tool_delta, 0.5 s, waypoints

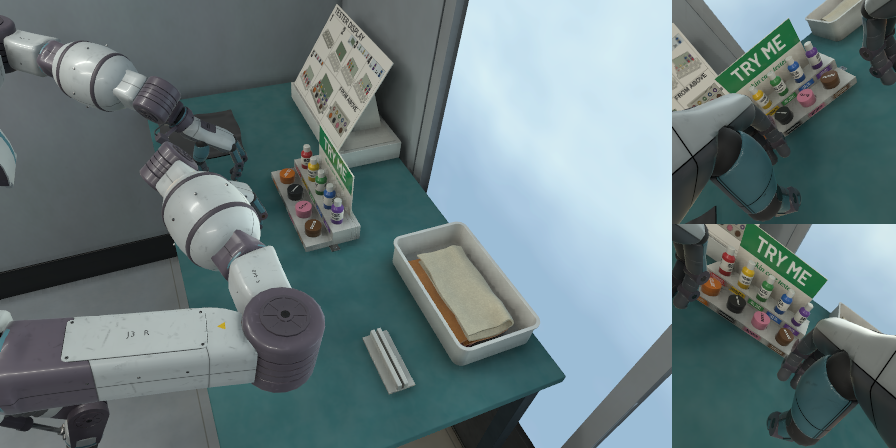R -203 846 833, 0 100 0, 91 0 40, 44, tips 21 26 153, 30 90 155, 6 90 155. L -268 845 1023, 0 100 1, -97 0 -25, 43, tips 21 -27 153, 30 -90 154, 6 -90 155. Base. Camera 968, 3 70 71, 100 -4 0

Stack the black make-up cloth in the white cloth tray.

R632492521500500502501t500500500i500500500m500499500 L374529521500501502501t500500500 B500502500
